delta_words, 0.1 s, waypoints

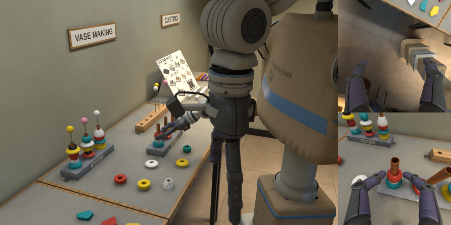R -45 556 1120, -81 57 15, 19 1 98, 39, tips 0 -28 146, 0 27 147. L 82 270 379, 0 100 0, -3 0 100, 126, tips 0 75 146, 0 -74 147. Base. Camera 640, 0 38 93, 100 1 0

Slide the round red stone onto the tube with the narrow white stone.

R left 5 up 16 near 1 tipaway 0 open 18t500491500i500509500 L right 0 tipaway 0 B500501500
